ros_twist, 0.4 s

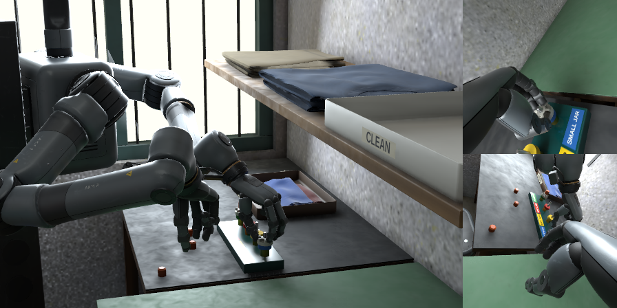R 137 -466 136, 0 -2 -100, 82 58 -2, 46, tips 16 16 124, 26 78 124, 6 78 124, -13 40 66. L 352 -384 69, 8 -15 -99, -47 87 -17, 22, tips 16 -26 123, 25 -63 124, 6 -66 124, -14 -43 57. Base. Camera -443 -1588 633, 49 83 -26, 86 -51 -1

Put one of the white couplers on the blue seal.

right_twist: {linear: {x: 0.000, y: 0.000, z: 0.000}, angular: {x: 0.00, y: 0.00, z: 0.00}}
right_gripper: {position: 0.045}
right_thumb: {thumb_x: 0.000, thumb_y: 0.000, thumb_z: 0.000}
right_index: {index_x: 0.000, index_y: 0.000, index_z: 0.000}
right_middle: {middle_x: 0.000, middle_y: 0.000, middle_z: 0.000}
right_ring: {ring_x: 0.000, ring_y: 0.000, ring_z: 0.000}
left_twist: {linear: {x: -0.001, y: 0.002, z: 0.003}, angular: {x: 0.00, y: 0.01, z: 0.02}}
left_gripper: {position: 0.032}
left_thumb: {thumb_x: -0.001, thumb_y: 0.017, thumb_z: 0.001}
left_index: {index_x: 0.003, index_y: -0.020, index_z: 0.000}
left_middle: {middle_x: 0.000, middle_y: -0.016, middle_z: 0.001}
left_ring: {ring_x: 0.000, ring_y: 0.000, ring_z: 0.002}
cmd_vel: {linear: {x: 0.000, y: 0.000}, angular: {z: 0.000}}
